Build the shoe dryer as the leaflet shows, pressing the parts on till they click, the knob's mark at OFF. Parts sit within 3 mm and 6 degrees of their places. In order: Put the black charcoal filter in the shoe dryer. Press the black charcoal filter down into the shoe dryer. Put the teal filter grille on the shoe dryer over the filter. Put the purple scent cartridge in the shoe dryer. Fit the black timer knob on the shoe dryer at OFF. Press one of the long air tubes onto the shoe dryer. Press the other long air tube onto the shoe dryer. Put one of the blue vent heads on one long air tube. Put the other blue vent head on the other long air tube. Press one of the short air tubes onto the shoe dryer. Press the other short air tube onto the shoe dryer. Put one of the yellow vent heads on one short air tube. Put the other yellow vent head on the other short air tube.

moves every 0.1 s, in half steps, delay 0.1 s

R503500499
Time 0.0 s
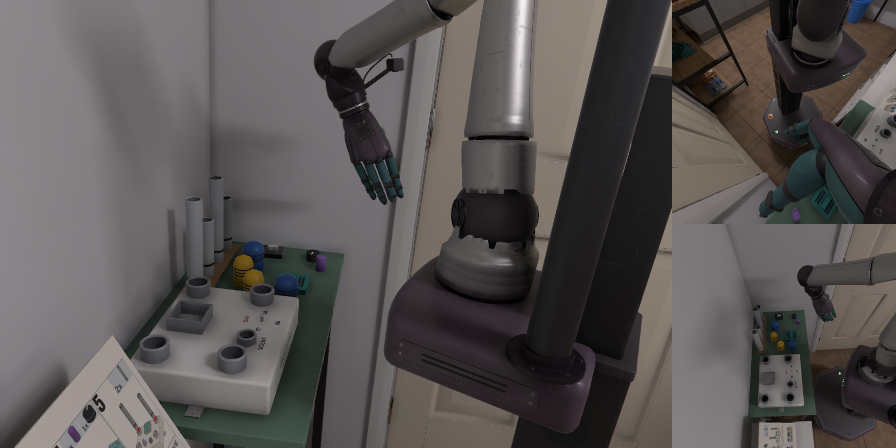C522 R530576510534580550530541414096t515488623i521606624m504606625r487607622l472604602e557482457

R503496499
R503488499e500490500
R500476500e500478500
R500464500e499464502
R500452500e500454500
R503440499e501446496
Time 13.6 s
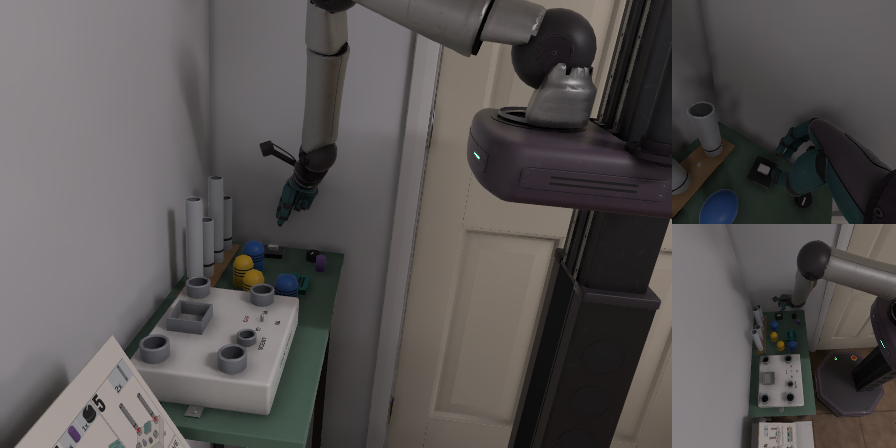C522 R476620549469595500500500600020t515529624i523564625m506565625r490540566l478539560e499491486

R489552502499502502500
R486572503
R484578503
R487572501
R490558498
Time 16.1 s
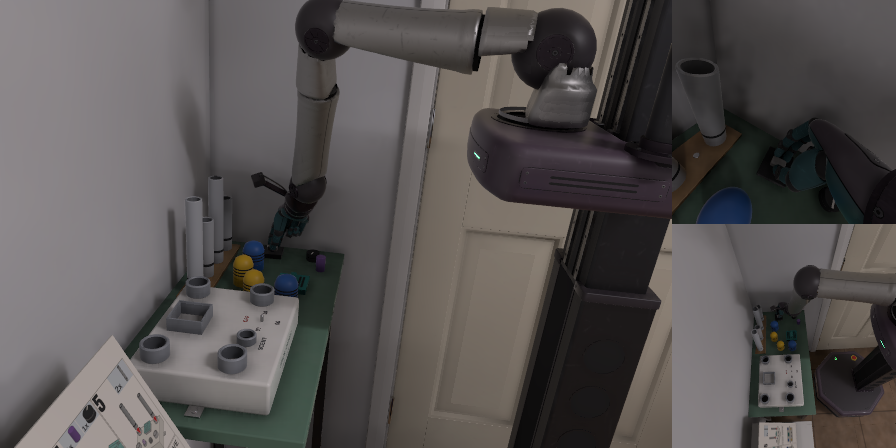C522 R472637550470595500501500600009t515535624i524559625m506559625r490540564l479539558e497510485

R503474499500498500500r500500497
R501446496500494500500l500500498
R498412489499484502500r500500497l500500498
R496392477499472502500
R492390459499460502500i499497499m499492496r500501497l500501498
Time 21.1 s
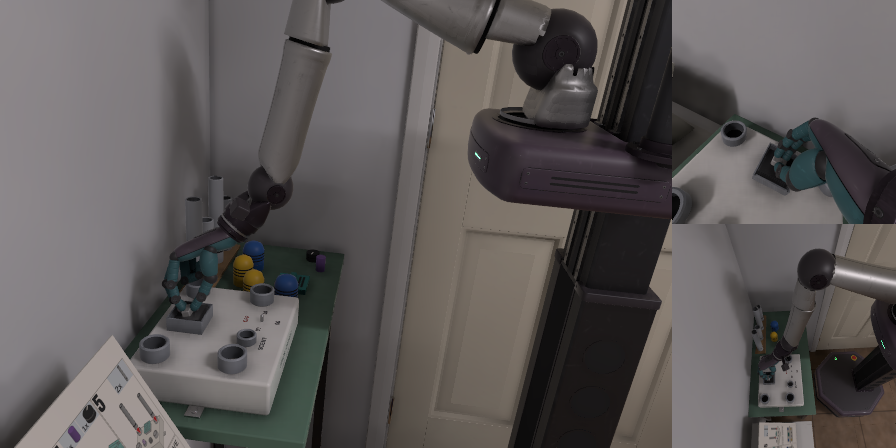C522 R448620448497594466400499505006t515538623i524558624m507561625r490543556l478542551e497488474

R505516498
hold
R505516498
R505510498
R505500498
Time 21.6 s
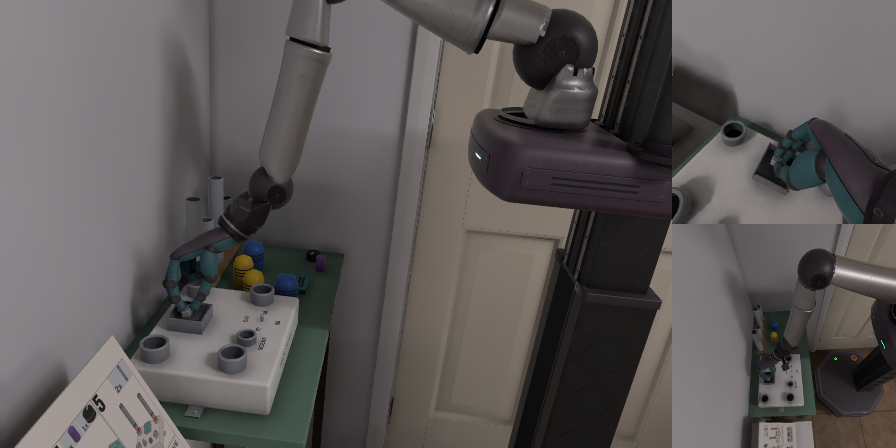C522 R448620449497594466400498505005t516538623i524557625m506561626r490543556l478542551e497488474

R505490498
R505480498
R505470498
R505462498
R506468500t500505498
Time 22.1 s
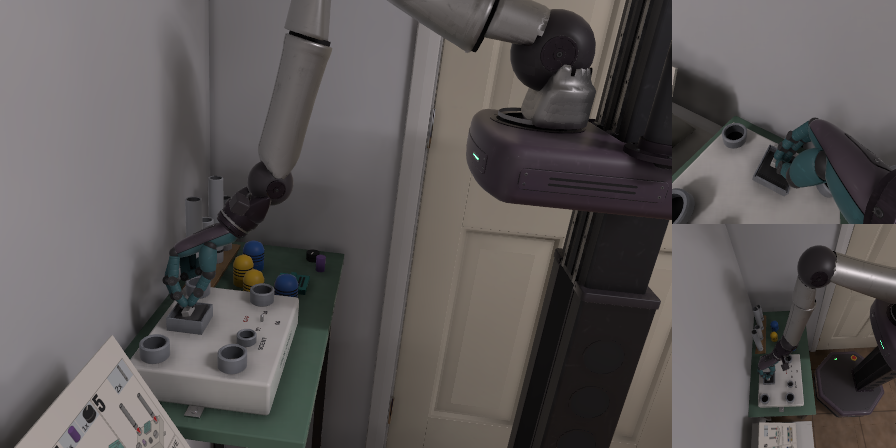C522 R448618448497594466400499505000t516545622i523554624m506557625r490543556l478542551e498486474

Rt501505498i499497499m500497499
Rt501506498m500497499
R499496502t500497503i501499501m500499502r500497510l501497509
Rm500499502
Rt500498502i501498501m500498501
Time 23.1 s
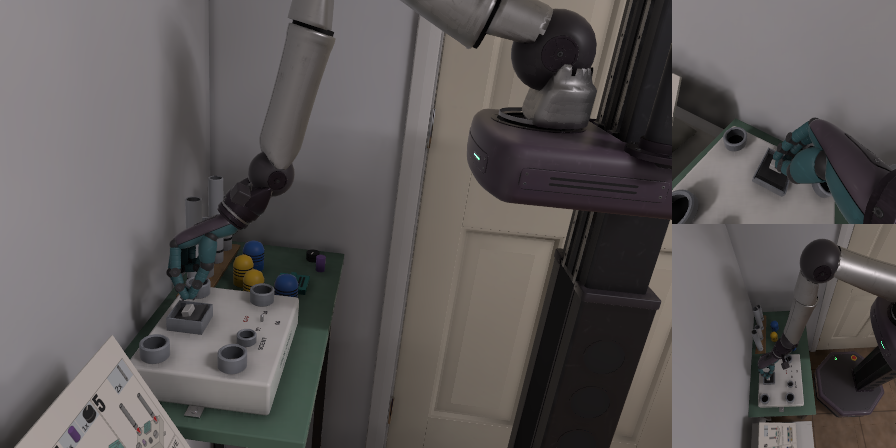C522 R448614448497594466400499505000t515544624i524553625m506552625r490540564l479539558e499482474

Rt510508498i501505501m500502501
Rt531522489i507542501m502529508r500499517l501498504
Rt543535476i506572488m503567501r497523550l498504528
Rt537542464i503574476m498585485r492574552l489536547
Rt512541460i500551472m496568476r493605516l481581527
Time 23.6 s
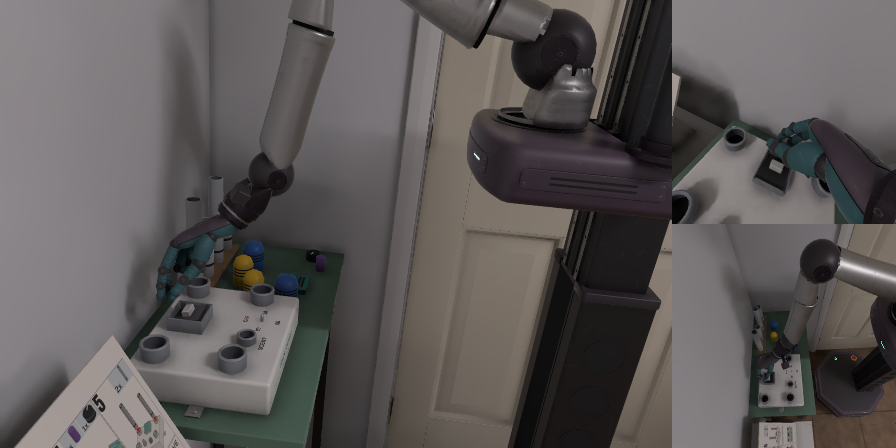C522 R448615448497594466400499505017t553569610i530606623m509596632r489545598l477536573e499482474

Rt498528471i497524481l484576505
Rt495513487i497506494m498512490r500530486
Rt500499500i494489510m499499500r500503497l498512491
Rt499486509i490459526m499457517r501479512l499498501
Rt490473513i490429526m500412502r504431510l504461514
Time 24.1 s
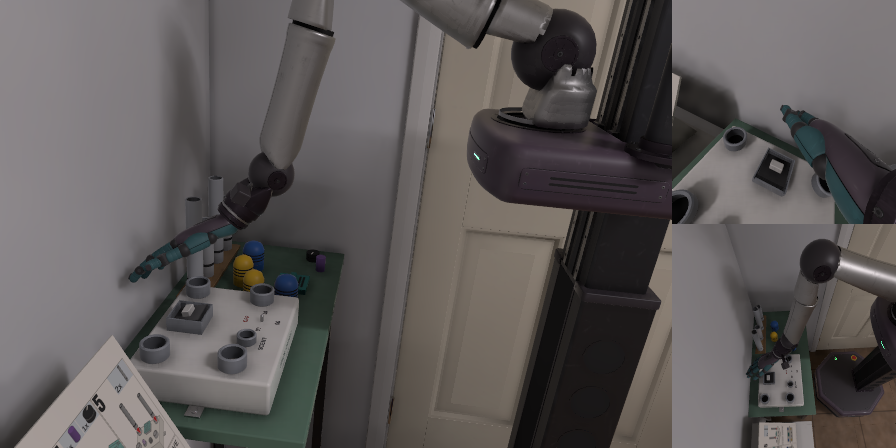C522 R448615448497594466400499505024t559600577i525634606m504645610r483637605l462618590e499482474

Rt477461508i495423514m502406466r507407477l513427496
Rt467456496i499449502m502440453r506426452l515429469
Rt475467494r504469451l506459457
Rt485483494i500493498m501497490l504490471
Rt494496496m500499494l504500492
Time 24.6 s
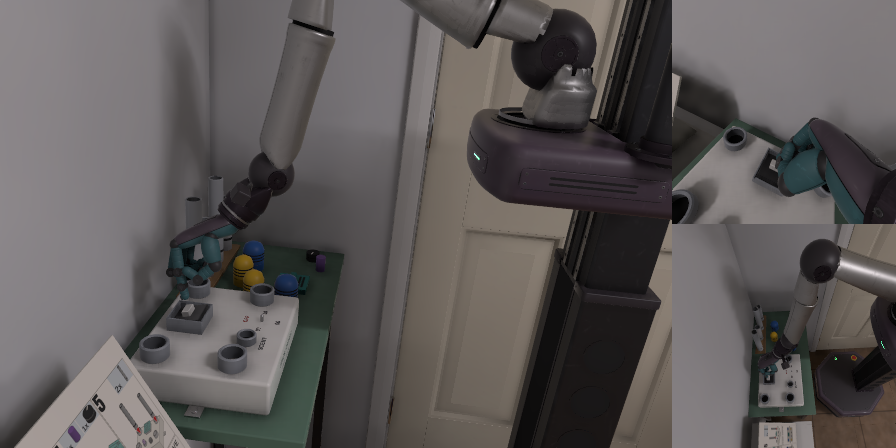C522 R448614448497594466400499505000t526549583i517555626m506544580r490541569l475538566e499482474

R504500500499500502500t497497498i500494498l502500497
R511502500503502510500t498497499m500500496
R520506497506504519500
R529512496510504529500i500499500
R537516497513506535500i500499500
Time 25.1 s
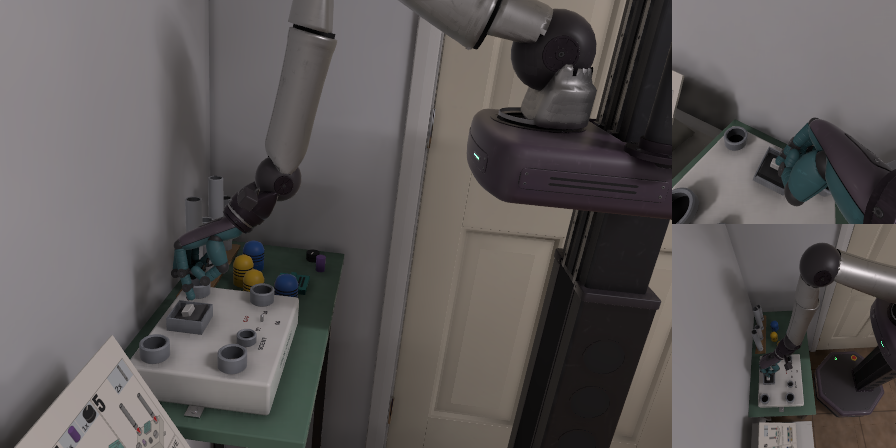C522 R450615448491594468400493507000t521544580i517548624m506544574r490541566l478539560e498483471

R535514498513506535500i500499500
R530512500513506528500i500499500
R521506501508504518500
R512504502505502510500i500501500
hold
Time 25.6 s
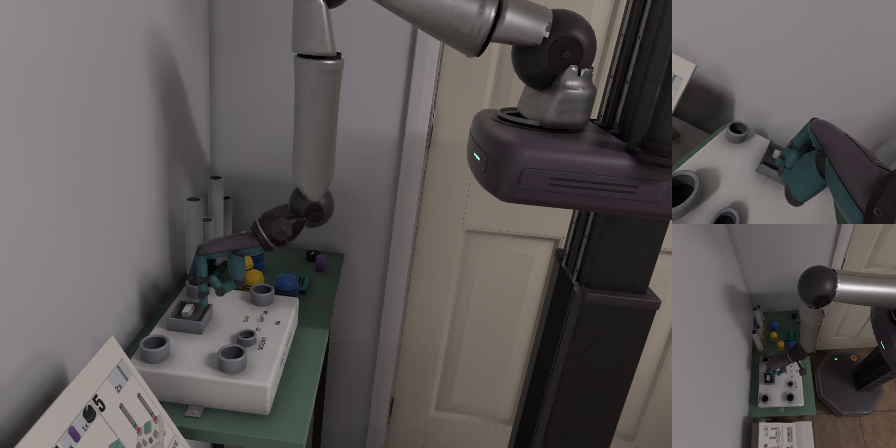C522 R454618448473593475404474509000t521544580i517547624m506544574r490541566l478539560e495490462

hold
Ri500502501
Ri500502501
R497500501
R491502501
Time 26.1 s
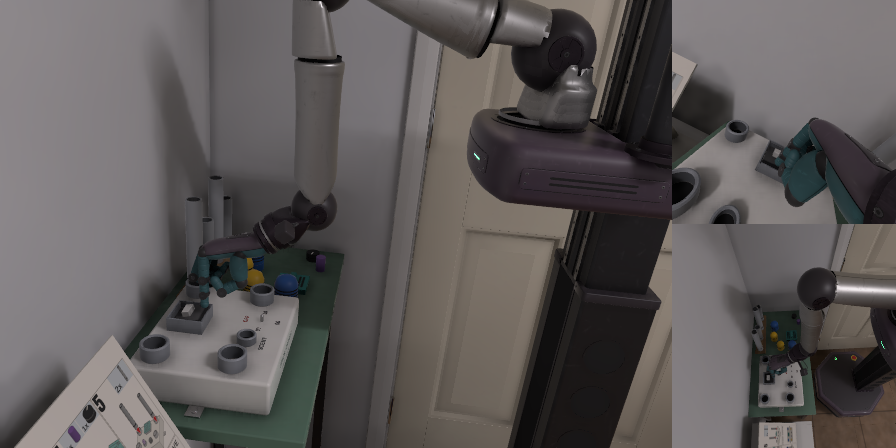C522 R455618448471593476404472509000t521544580i518547624m506544574r490541566l478539560e495491462

R487506501
R489510502
R493512502
R497514501
R500514500
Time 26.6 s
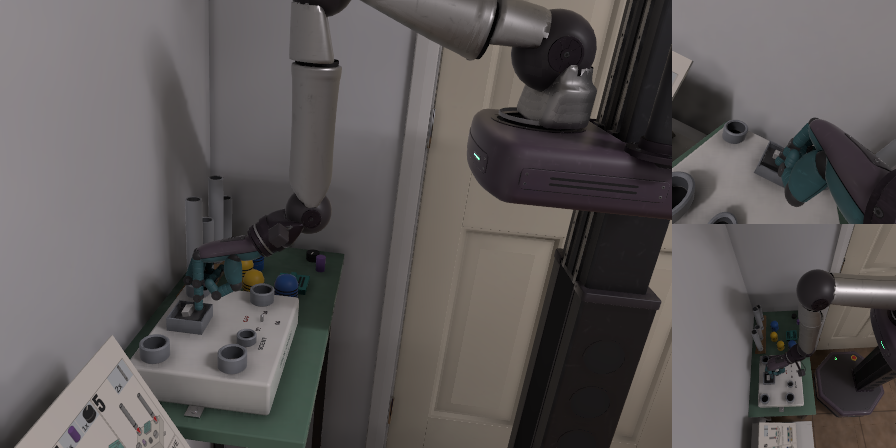C522 R452620448471593476404473509000t521544580i518548625m506544574r490541566l478539560e495493462

R502512501
R502510501
R502514501
R502518501i499501500
R504520501
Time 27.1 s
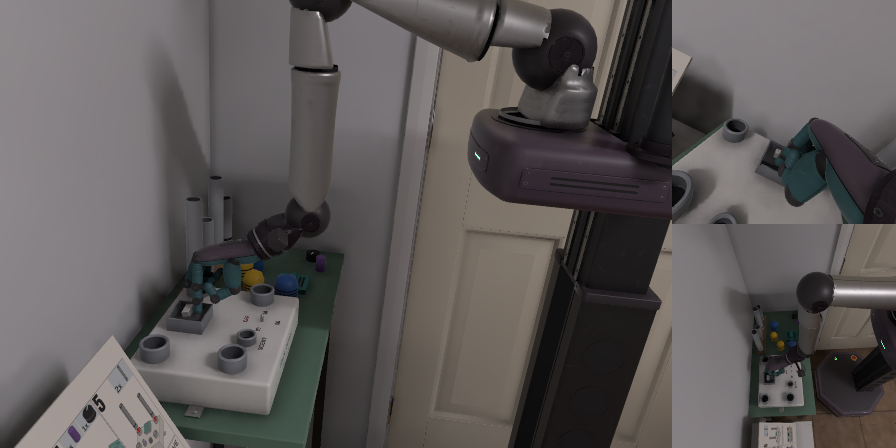C522 R452621448470592475404472509000t521544580i518547624m506544574r490541566l478539560e494495462

R506522502
hold
Ri499502501
hold
R506520500i499503501
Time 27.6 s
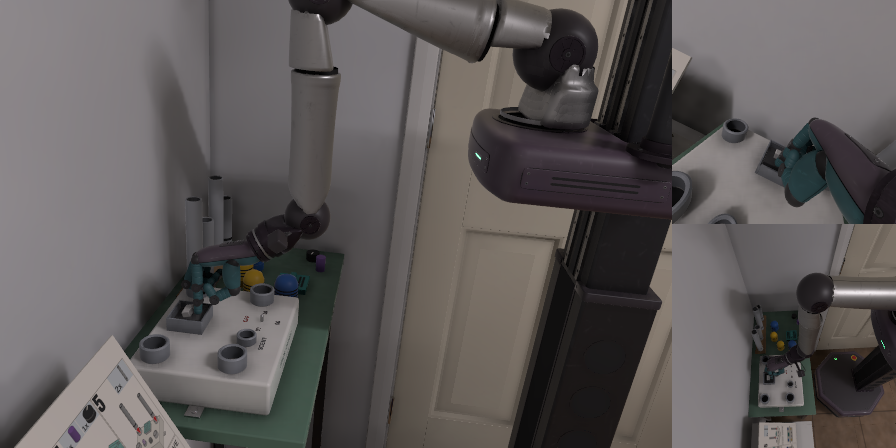C522 R452621448470592475405471509000t521544580i518546624m506544574r490541566l478539560e494496462

Ri499504501
hold
R508524501
R508526501i499502501
R510530502i499503501
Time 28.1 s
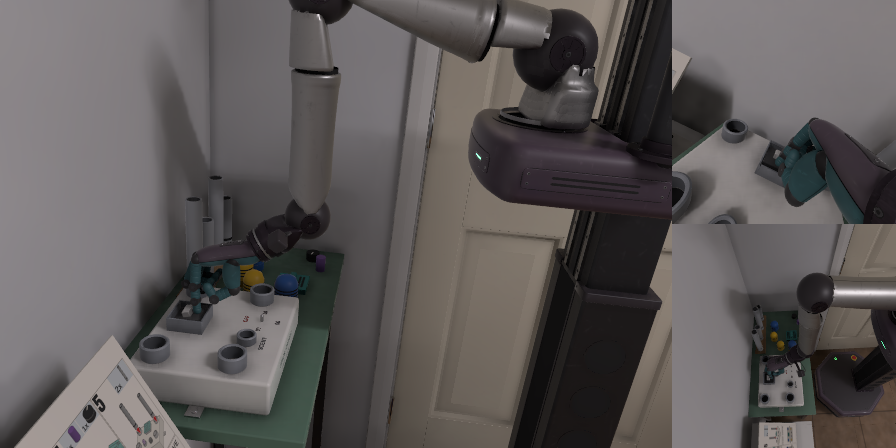C522 R452621448469592475405471509000t521544580i517547624m506544574r490541566l478539560e494496462

R511532500
R510534502i499505501
R506528500
R508518501i499503501
R506520500
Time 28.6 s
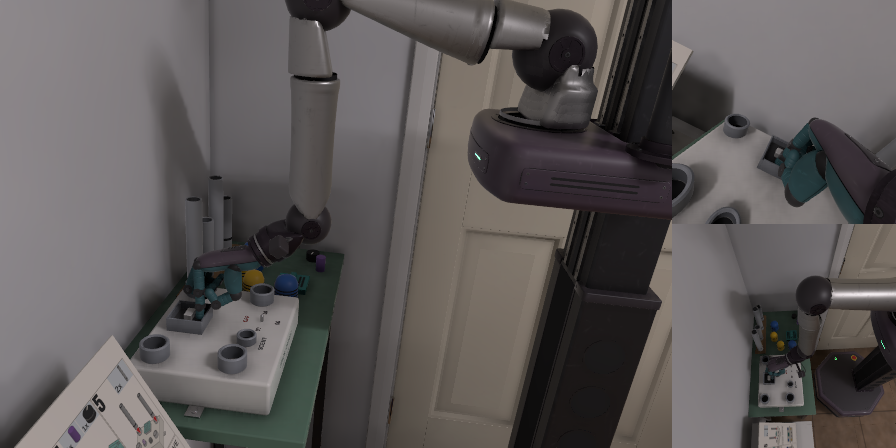C522 R452624448470592475405471509000t521544580i518546624m506544574r490541566l478539560e494498462

R506520500i499503501
Ri499505502
hold
hold
Ri499505501
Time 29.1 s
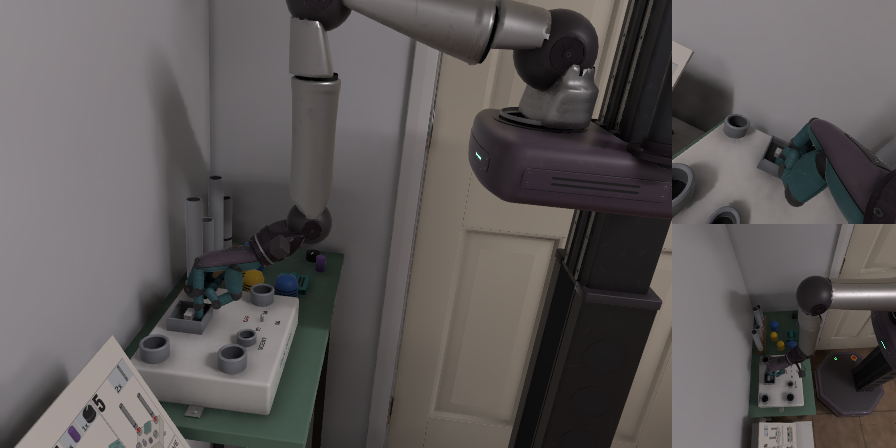C522 R452624448470592475405471509000t521544580i517547624m506544574r490541566l478539560e494498462

Ri499504501
R504516500i499505502
R502504501i498508503
R499486502i499506502
R499462504i499504501
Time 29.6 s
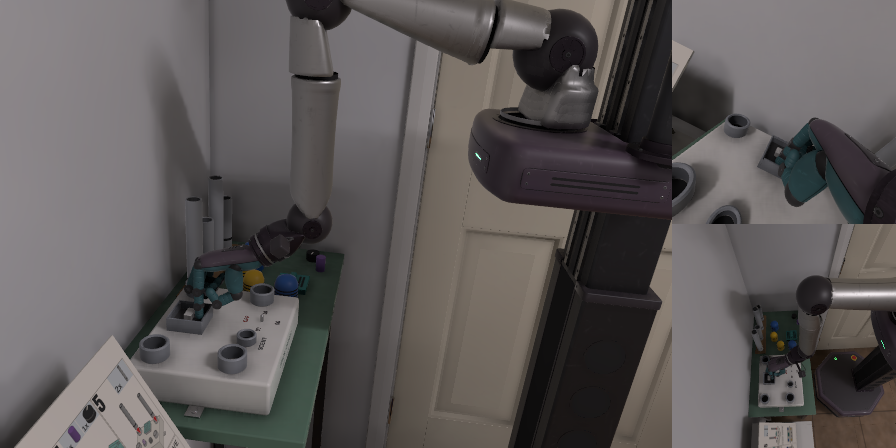C522 R453624448471592475404472509000t521544580i517548625m506544574r490541566l478539560e494498462

R499442508500500494500
R501434515502502484500
R506442524502502471500i500498500
R507450528503502463500i501496499
R506458530503502463500
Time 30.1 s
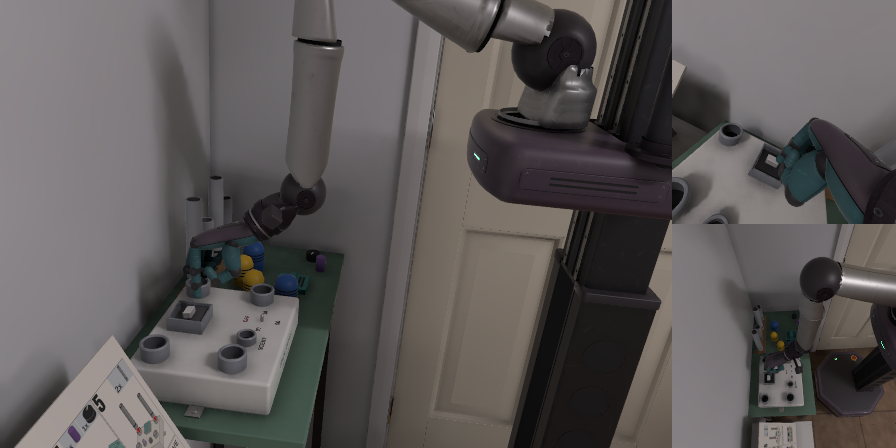C522 R453614450480595477402482509000t521544580i517551626m506544574r490541566l478539560e497485463

R505464526504500467500
R506474519503500475500
hold
hold
hold
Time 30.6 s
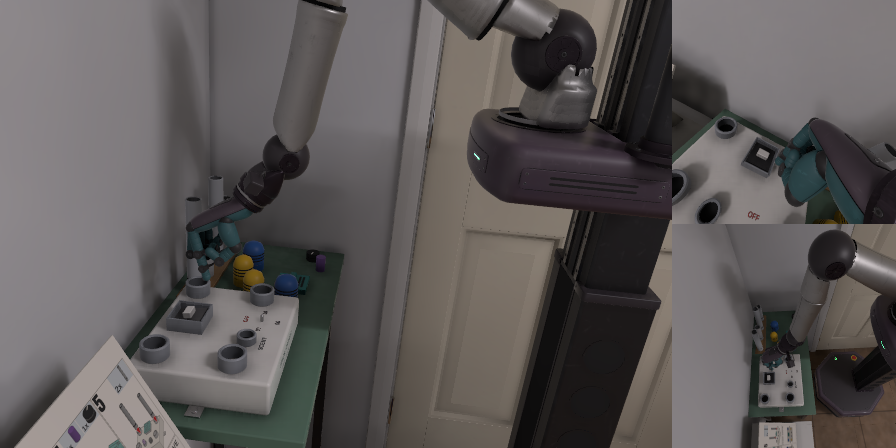C522 R454609454498598479400500509000t521544580i518548625m506544574r490541566l478539560e502473466

R501498503
hold
hold
Rt500500507i499509502m500500504
Rt498492529i500528505m499502520
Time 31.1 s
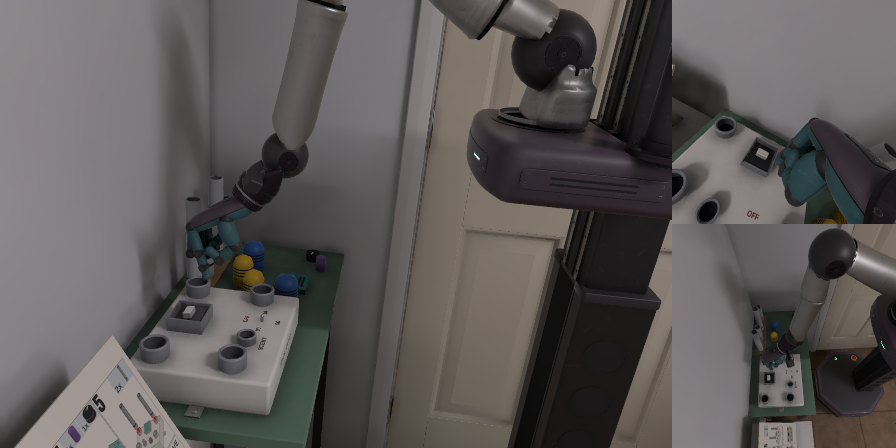C522 R454608454498598479400500509000t521544580i518548625m506544574r490541566l478539560e502473467

Rt495468543i501541503m499523542
Rt495449535i505549498m500555545
Rt496454517i505534496m501553530l501500500
Rt498471501i503519497m501537510
Rt499488498i503511497m501517500
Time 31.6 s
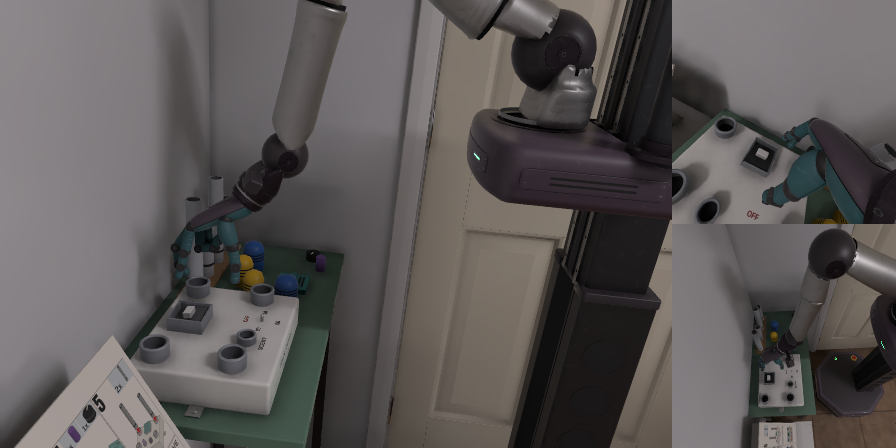C522 R454608454498598479400500509085t516495625i521598627m506594626r490541566l478539560e502473467

Rm500510499
hold
R501502498502500501500t500505501i501494501m500495500
R496506494506500500500t500505501i500495501m500494500
R492512488511502500500t500508501i500494500m500494500
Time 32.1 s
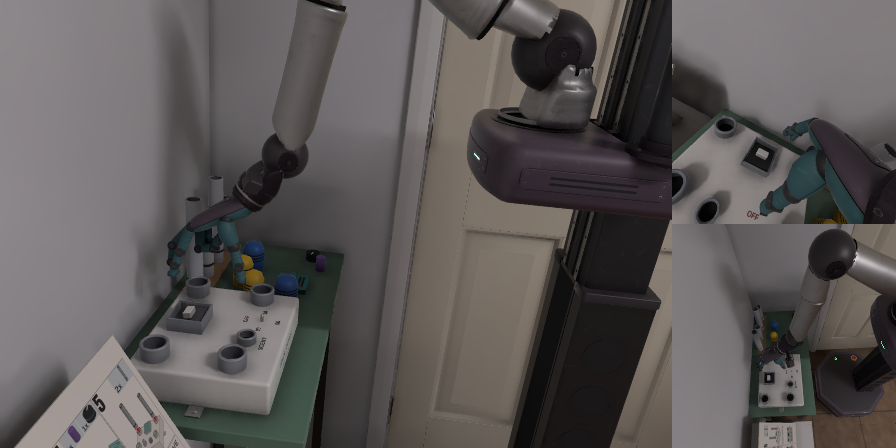C522 R454609454498598479400500509096t515491624i524602625m506603625r490541566l479539560e502473467

R489516483513502499500t500506500i500496500m500495500
R487518482515502499500t500505500i500495500m500494500
R488518481515500499500t500505500i500495500m500494500
R485518482515500499500t500505500i500495500m500495500
R487518482516500497500t500505500i500495500m500495500
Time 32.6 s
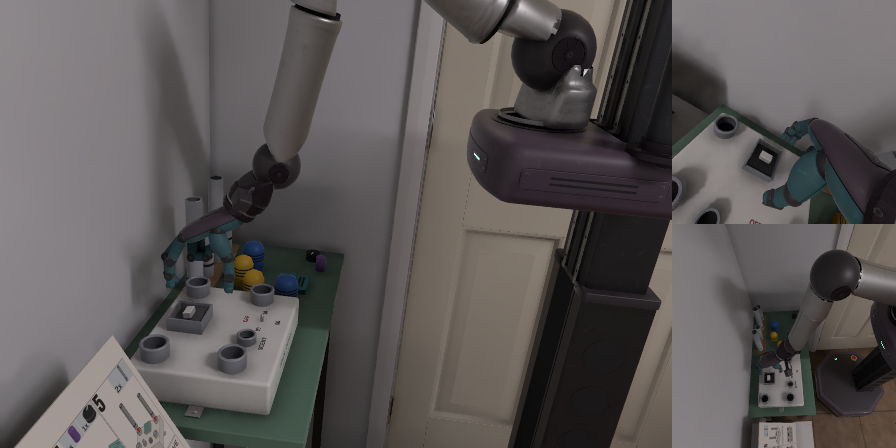C522 R451612451499599488400500510079t515500624i524594625m506594625r490541566l479539560e500476454

R485518482516500497500t500505500i500495500m500495500
R487518482515500499500t500505500i500495500m500495500
R489516485515500501500t500505500i500495500m500495500
R493510489t500505500i500495500m500495500
Rt500505500i500495500m500495500
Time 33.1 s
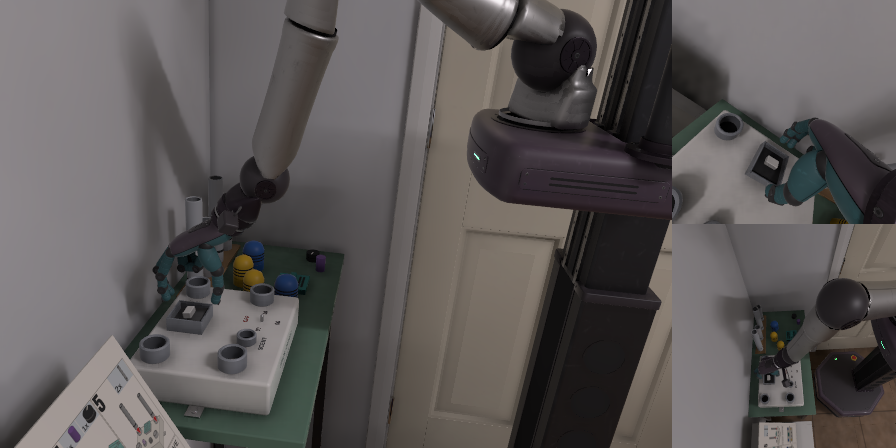C522 R449616448500600499400500510064t515507624i523586625m506586625r490541566l479539560e501480440

Rt500504500i500495500m500495500
Rt500504500i500495500m500495500
Rt500504500i500495500m500495500
Rt500504500i500495500m500495500
Rt500504500i500495500m500495500
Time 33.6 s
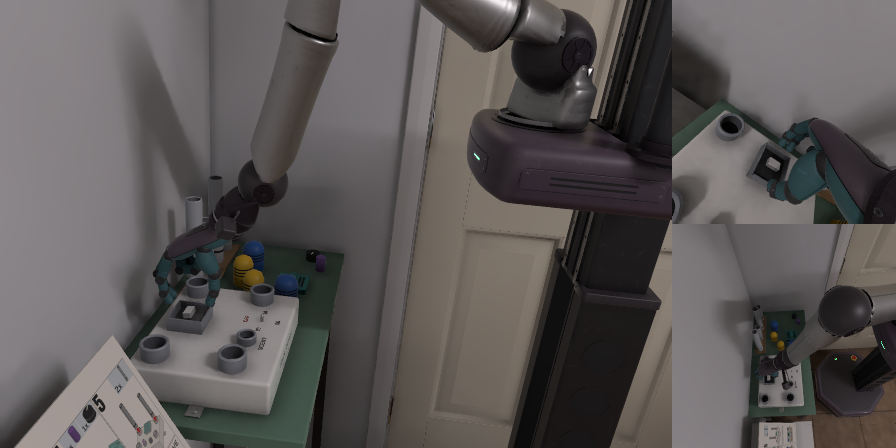C522 R448617447499600500400499510050t515513624i523579625m506579625r490541566l479539560e501482436

Rt500504500i500495500m500495500
Rt500504500i500495500m500496500
Rt500504500i500495500m500496500
R502500505t500504500i500495500m500496500
Rt500504500i500495500m500496500
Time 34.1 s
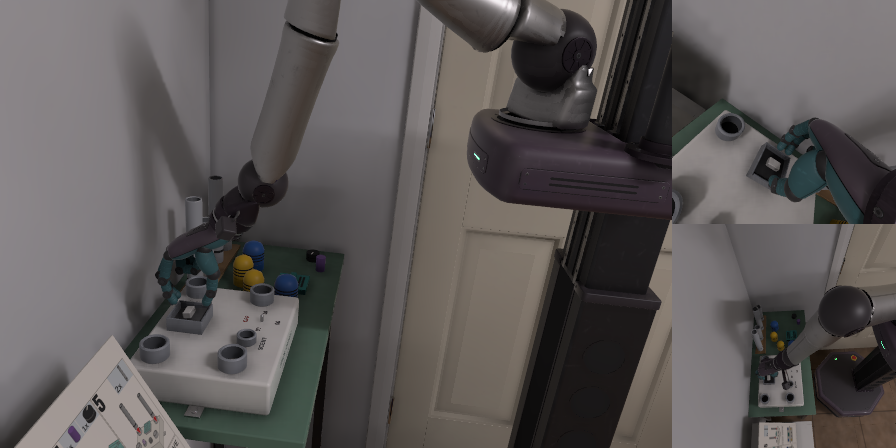C522 R448617447499600500400499510037t515519624i523571625m506572625r490541566l479539560e501482436

Rt500504500i500495500m500496500
Rt500504500i500495500m500496500
R502498501t500504500i500495500m500496500
Rt500505500i500495500m500496500
Rt500505500i500495500m500496500
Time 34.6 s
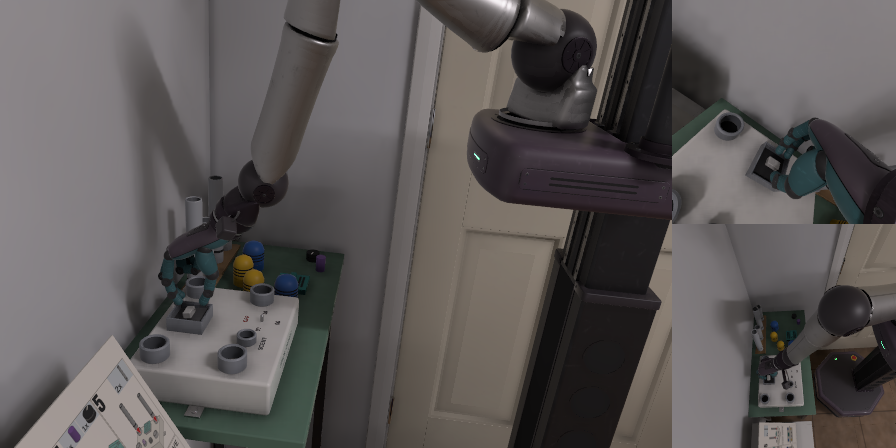C522 R448617448499600500400499510024t515525624i523563626m506566625r490541566l479539560e501482436

Rt500505500i500495500m501496500
Rt500505500i500495500m501496500
Rt500505500i500494500m500496500
Rt500505500i500494500m500495500
Rt500505500i500494500m500495500
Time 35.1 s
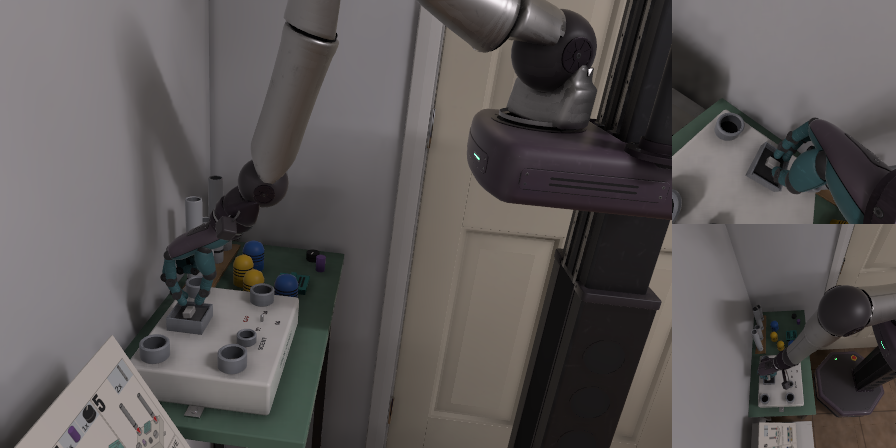C522 R448617448499600500400499510010t515532624i524556626m506560625r490541566l479539560e501482436

Rt500505500m500495500
Rt499505500m500495500
Rt499505500m500495500
R502502501t500505500m500496500
R502504501t500502499i500499499m500499499
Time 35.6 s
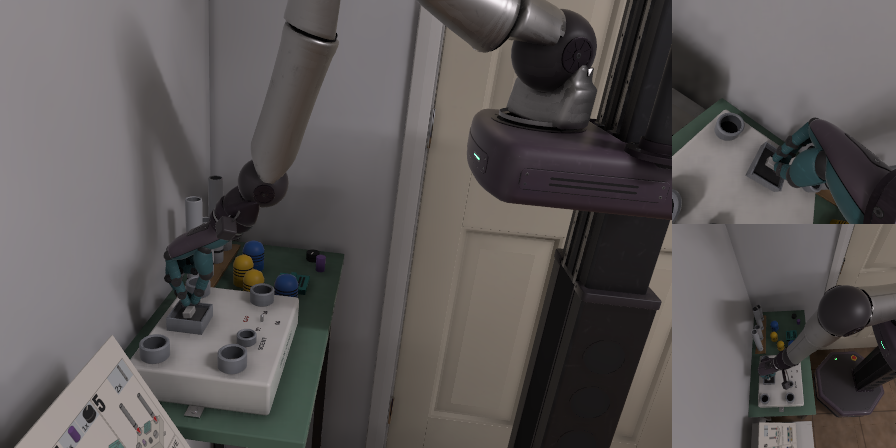C522 R448617448499600500400499510000t515539625i524551626m507552625r490541566l479539560e501482436

R501504503t501507498i499497499m499497499r500500499l500501499
R501504503t501511496i499494498m499495498r500500497l501500497
R503504503t502514495i498493497m499494497
R504506501t501503499i499498499m500498499r500500497l501500497
R502508501i499499499r500500497l500500497
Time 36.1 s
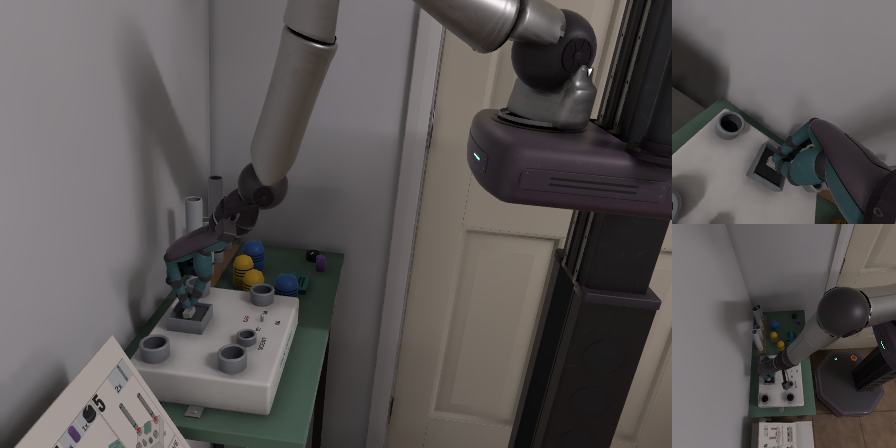C522 R448618448500600500400499510000t515543624i524549625m506550625r490541563l479539557e501483436

R502510501
R502510501r499501498l500501498
R502510501
R501510503l500501500
R501510503
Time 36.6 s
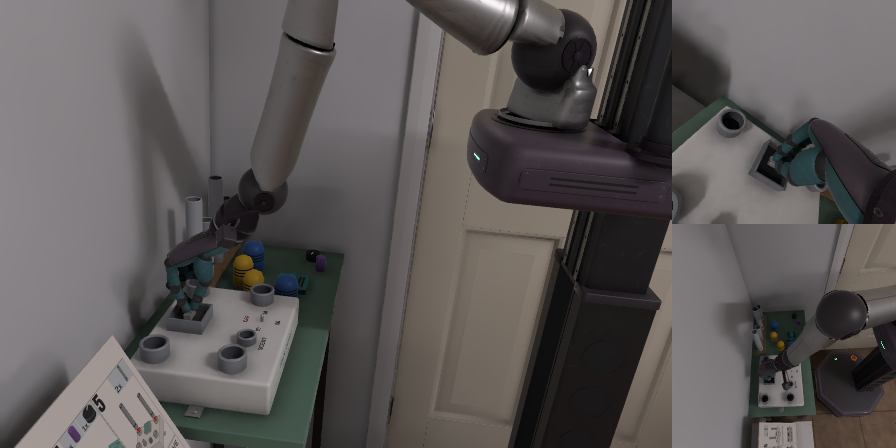C522 R448620448500600500400500510000t515542624i523551625m506550625r490541560l479540554e500485436

R501510503
R504510501
R504510501501500498500i500499500m500499500
Rt501504499
R506510502t501507498i500496499m500498499r500500501
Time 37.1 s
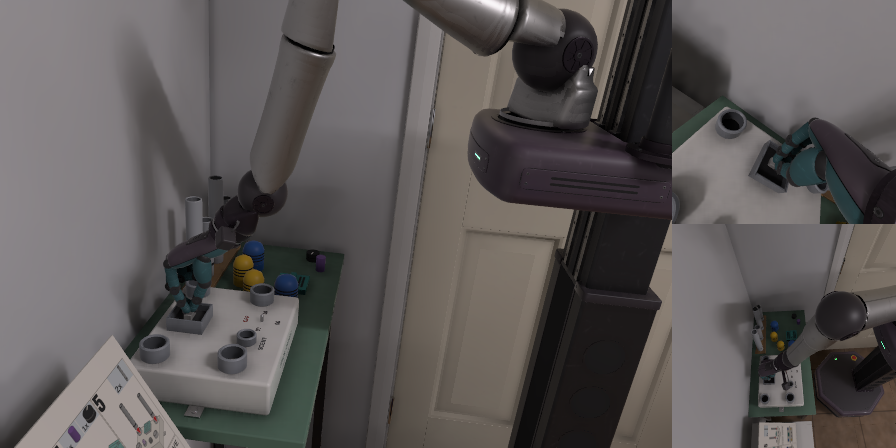C522 R448620448499600500401499510000t515541624i523548624m506550625r490541560l478540555e500486436

Ri500499500
Ri499496499
R506506500i499497499
R506498502
R506484502t501507498i500498499m500499499
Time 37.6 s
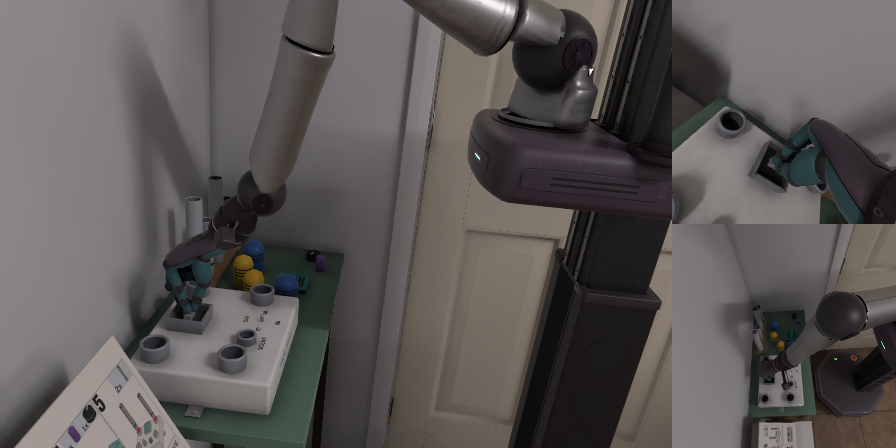C522 R448621448499600500401499510000t514540624i523547624m506549624r490541561l478540555e500486436

R506468502t501501499i501505501m500505500r500500501l500500501
R506456502t501491500i502514502m500513501r500499503l501499503
R507450505t501486500i500519501m500517501r500499505
R509454505i501516501r500499503l501499503
R507466505i499511499r500500502l500500502
